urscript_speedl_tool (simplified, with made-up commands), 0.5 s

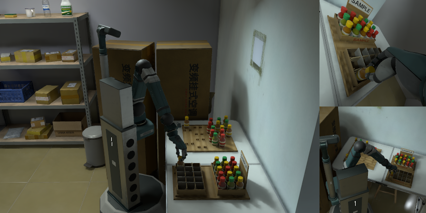R 106 954 1390, 0 100 0, 56 0 -83, 19, tips 15 29 124, 21 63 125, 4 62 126. Base. Camera 1063, -1 41 91, 100 2 0

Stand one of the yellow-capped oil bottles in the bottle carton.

speedl(in_tool([0.000, 0.000, 0.015, 0.00, 0.00, 0.00]), a=5)
rq_move(244)
set_thumb([-0.001, -0.007, 0.003])
set_index([0.000, 0.007, 0.003])
set_middle([0.000, 0.003, 0.001])
set_base([0.000, 0.000, 0.000])
